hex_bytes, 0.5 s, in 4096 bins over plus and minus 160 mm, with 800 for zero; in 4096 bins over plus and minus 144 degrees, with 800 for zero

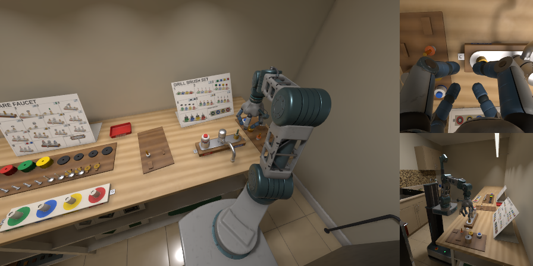R 266 531 562, 1 100 0, -88 0 47, 39, tips 0 -29 158, 28 0 157, 0 29 158, -29 0 158. Base. Head -16 47. Camera 684, 0 73 68, 100 0 0

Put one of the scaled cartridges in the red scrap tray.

9129859C5800800800C20800800800800800800800800800800800800800800800800800
